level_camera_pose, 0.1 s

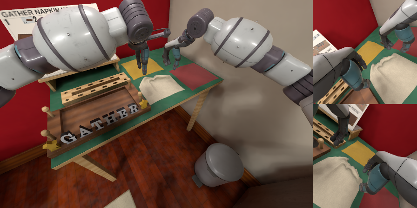R 86 342 619, -1 100 0, -62 -1 78, 40, tips 21 28 153, 30 88 154, 5 89 154. L -66 305 523, 0 100 1, 24 1 -97, 40, tips 21 -27 153, 30 -88 154, 6 -88 154. Base. Camera 459, 0 75 67, 100 0 0
R521585405499600500438499578040t500500500i500500500m500500500 L483576381500600501524501403040t500500500i500500500m500500500 B500500500

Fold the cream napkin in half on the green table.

R521590405499600500438499579041 L483582381500600501525501403040i500501500
